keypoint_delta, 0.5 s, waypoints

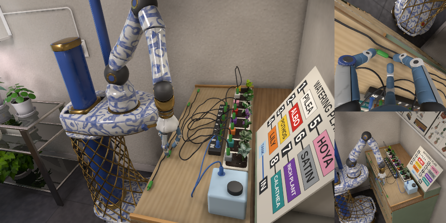R -60 618 795, -2 100 1, 28 -1 96, 35, tips 0 -44 147, 14 8 147, -13 8 147. Base. Camera 661, -6 50 87, 99 11 0

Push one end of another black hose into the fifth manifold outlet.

R499512499499500497502500505t500500500i500501500m500499500
